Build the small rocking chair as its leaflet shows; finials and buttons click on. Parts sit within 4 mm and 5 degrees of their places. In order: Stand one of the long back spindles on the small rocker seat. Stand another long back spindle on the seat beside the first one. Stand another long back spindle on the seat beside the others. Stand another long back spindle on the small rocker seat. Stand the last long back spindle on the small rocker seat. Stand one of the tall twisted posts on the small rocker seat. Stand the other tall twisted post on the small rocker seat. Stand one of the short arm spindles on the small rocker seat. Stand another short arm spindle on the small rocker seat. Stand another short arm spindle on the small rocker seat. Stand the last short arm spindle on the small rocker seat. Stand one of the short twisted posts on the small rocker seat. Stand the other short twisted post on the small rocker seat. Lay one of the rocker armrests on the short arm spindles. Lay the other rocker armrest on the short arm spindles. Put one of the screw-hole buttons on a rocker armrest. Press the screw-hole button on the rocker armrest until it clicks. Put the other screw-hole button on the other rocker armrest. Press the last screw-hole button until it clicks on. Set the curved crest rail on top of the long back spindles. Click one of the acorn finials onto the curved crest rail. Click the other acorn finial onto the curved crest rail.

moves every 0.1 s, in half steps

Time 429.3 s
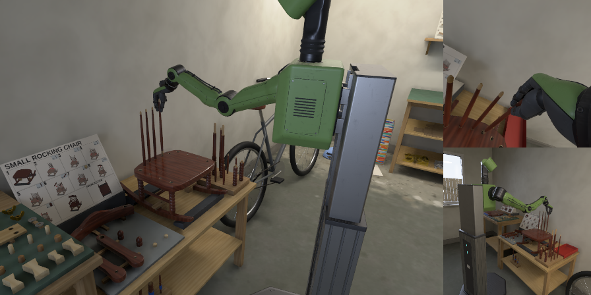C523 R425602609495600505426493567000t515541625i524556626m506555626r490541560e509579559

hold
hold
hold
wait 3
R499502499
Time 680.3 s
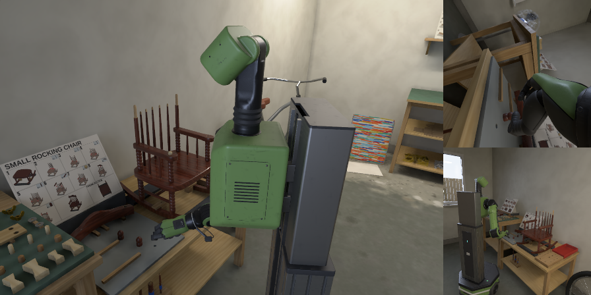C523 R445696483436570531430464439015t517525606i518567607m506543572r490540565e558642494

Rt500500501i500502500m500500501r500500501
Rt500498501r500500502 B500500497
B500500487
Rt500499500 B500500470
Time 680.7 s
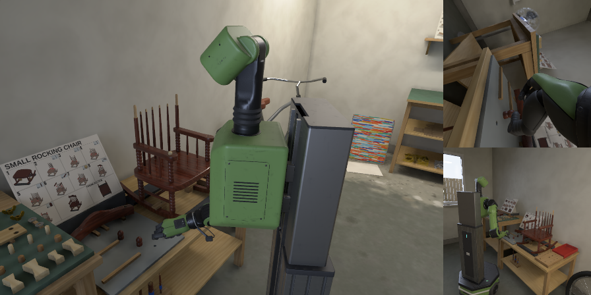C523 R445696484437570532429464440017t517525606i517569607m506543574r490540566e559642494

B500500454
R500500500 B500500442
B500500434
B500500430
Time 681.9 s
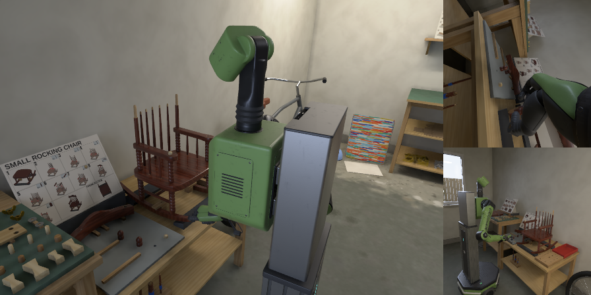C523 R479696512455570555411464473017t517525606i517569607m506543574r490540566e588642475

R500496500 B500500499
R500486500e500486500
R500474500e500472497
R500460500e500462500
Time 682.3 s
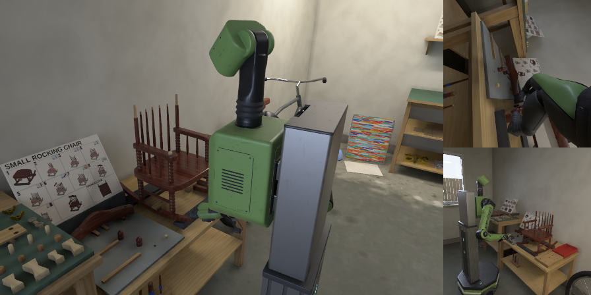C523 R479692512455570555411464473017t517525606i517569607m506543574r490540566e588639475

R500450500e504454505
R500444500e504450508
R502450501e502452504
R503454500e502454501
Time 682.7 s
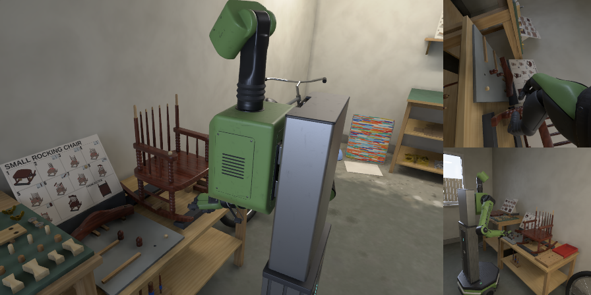C523 R479680512455571554411464472017t517525606i517569607m506543574r490540566e588628477

R503454500e500456500
R500452500e500454500
R500454500e500456500
R500454500e500456500
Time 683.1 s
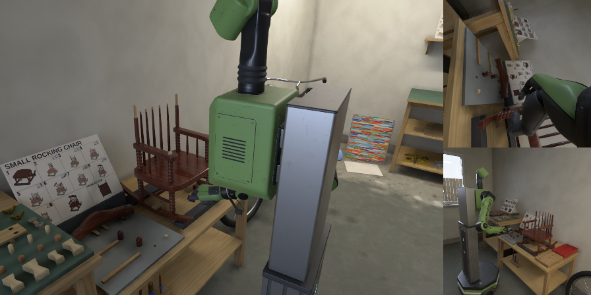C523 R479670512455571554411464472017t517525606i517569607m506543574r490540566e588618477

R502456501e500456500
R502458501e498456499
R500464500e496460492
R500474500e496472492
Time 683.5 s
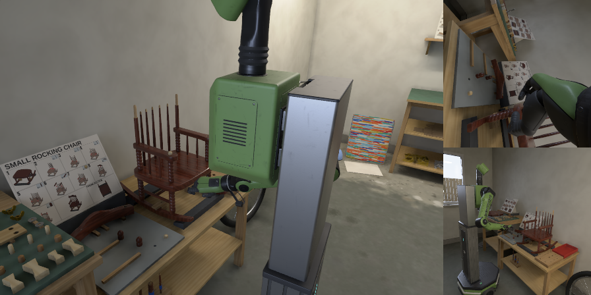C523 R480663512455571554411464473017t517525606i517569607m506543574r490540566e588609476

hold
hold
hold
hold
hold
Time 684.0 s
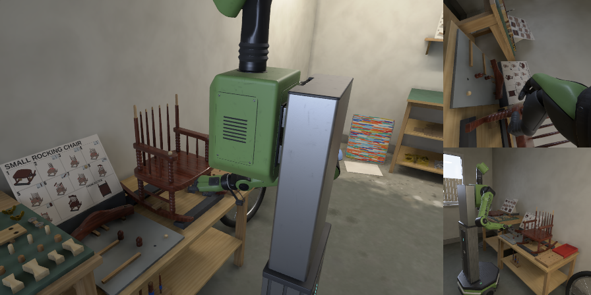C523 R480661512455571555411464473017t517525606i517569607m506543574r490540566e588607476

R487510497491510498500
R472520496482522497500
R462526496478526496500
R462528496476524494500
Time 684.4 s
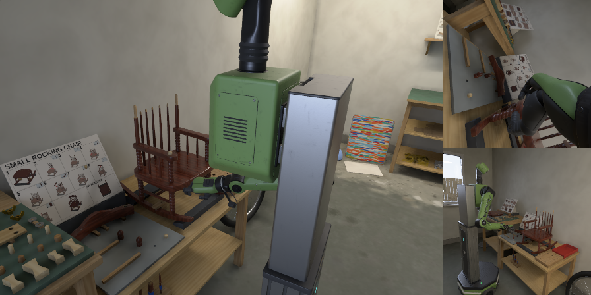C523 R475665512463577552408463488017t517525606i517569607m506543574r490540566e581614469

R462530496475524493500
R460530497472522494500
R458532495473522492500
R456532494472520491500
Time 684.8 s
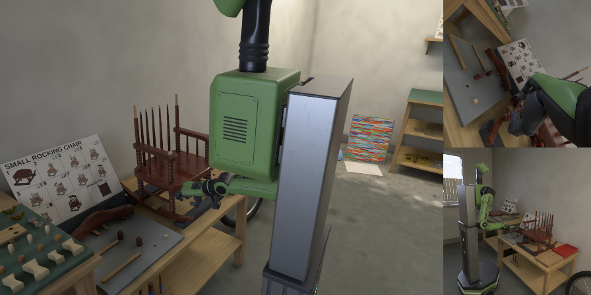C523 R467673510475588541406468511017t517525606i517569607m506543574r490540566e568621463

R458534493472520491500
R458536493472518491500
R455538493473518489500
R455540493473518489500
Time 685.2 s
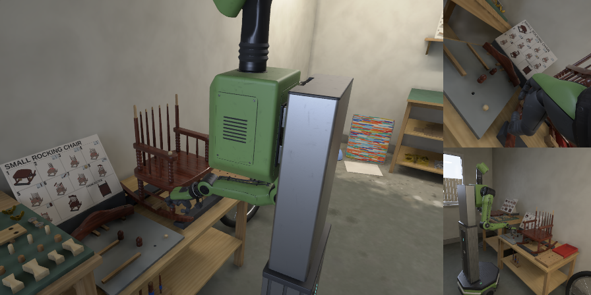C523 R458681508486596525407479530017t517525606i517569607m506543574r490540566e553627462

R455548493471518488500
R455556493471518488500
R459564494476516489500
R467572497482512491500
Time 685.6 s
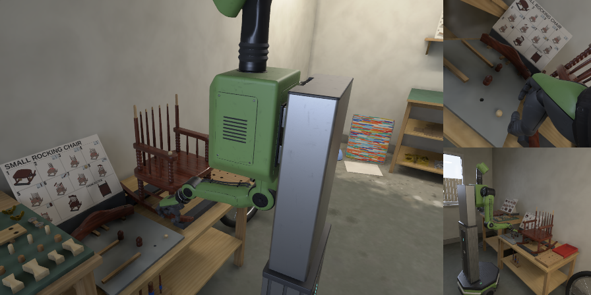C523 R449693506497600506411495545017t517525606i517569607m506543574r490540566e537629464

R478566498489508494500
R490550500494504498500
R498526499
R500508500
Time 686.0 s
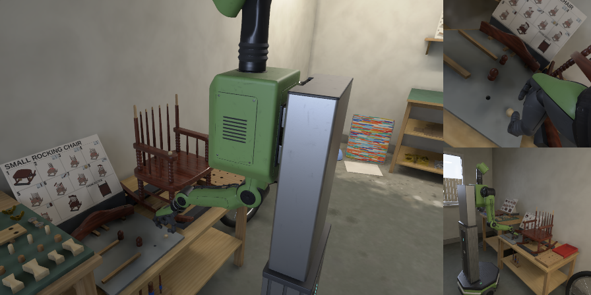C523 R446704506500600500412500548017t517525606i517569607m506543574r490540566e530629467

hold
hold
R500512500
R500526500
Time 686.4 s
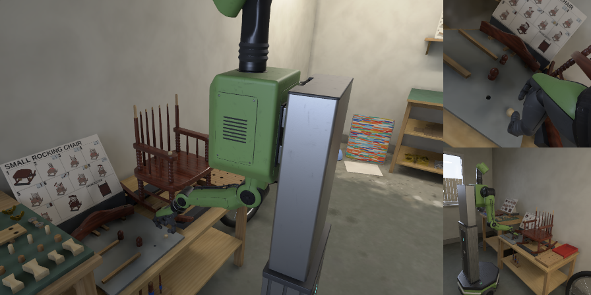C523 R446705506500600500412500548017t517525606i517569607m506543574r490540566e529629467

R500534500
R500532500
R500528500
R502522501
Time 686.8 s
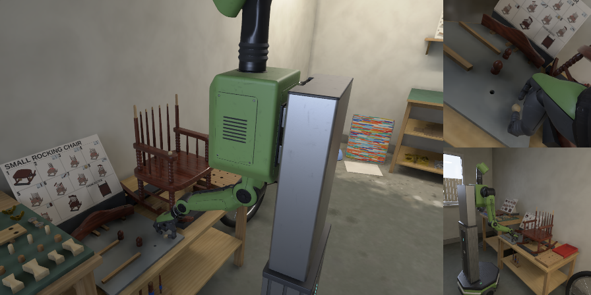C523 R446712506500600500412500548017t517525606i517569607m506543574r490540566e526629468

R502512501
hold
Ri500500501
hold
Rt500504500i500497501
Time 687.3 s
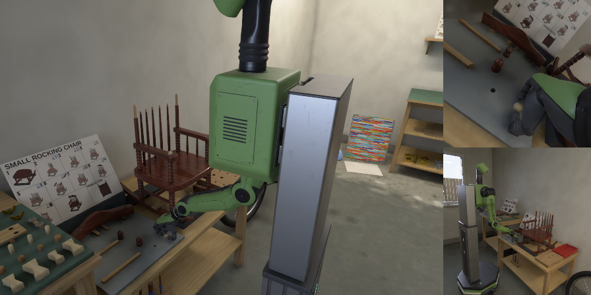C523 R446713506499600500412499548016t517525606i517569607m506543574r490540566e525628469

Ri500496501
Rt500504500i500496500
Rt500503500i500495500
hold
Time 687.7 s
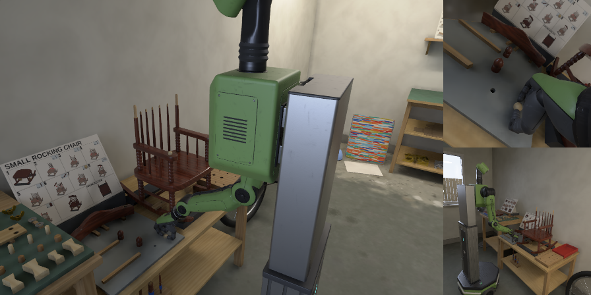C523 R446713506499600500412499548009t517529606i518564607m506543574r490540566e525628469

Ri500496501
Rt500497501i500496501
Rt500497500i500496500
Ri500495500
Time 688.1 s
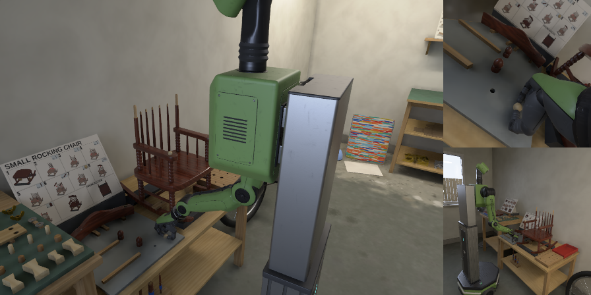C523 R446713506499600500412499548009t517527606i518560607m506543574r490540566e525628469

Ri500495500
hold
Rt500502500i500500499
Rt500505499i500498499m500500497r500500497
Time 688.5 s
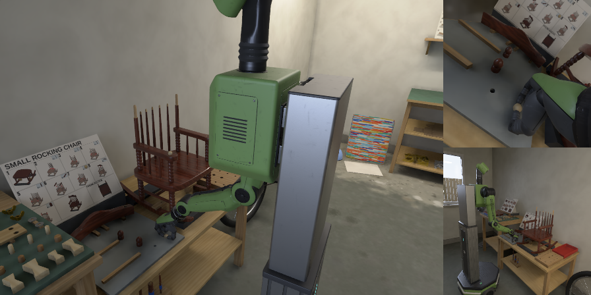C523 R446713506499600500412499548008t517527606i518558607m506543574r490540566e525628469

hold
Ri501496499m500500497r500500497
Rm500500497r500500497
Rm500500497r500500497
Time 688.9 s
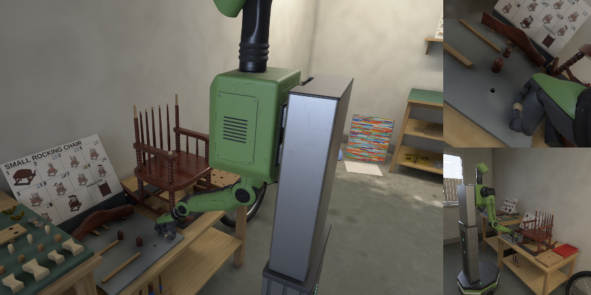C523 R446713506499600500412499548006t517530607i519558608m507543571r490541562e525628469

R501504498
Rm500500497r500500497
R501500498
R501482498
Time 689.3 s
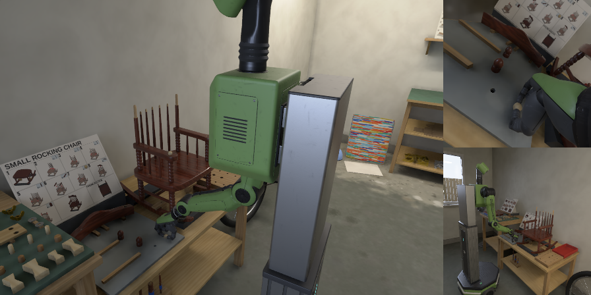C523 R446713506499600500412499548006t517530607i519558608m507543567r490541559e525628468

R503458500m500501498r500501499
R512434501500502500500
R524422501497506500500
R536418503497510500500
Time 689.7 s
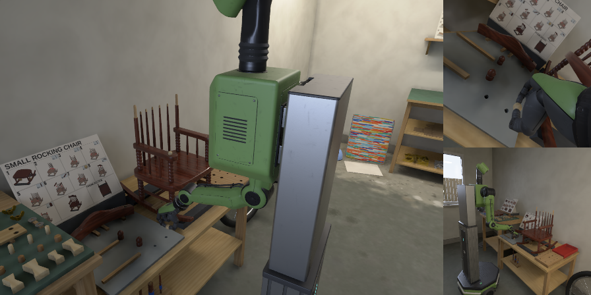C523 R450698506499600499414500551007t517530607i519558608m507544565r490542558e533629466

R547416508497514500500
R557416514497518500500
R562414521497522500500
R561414532497524500500
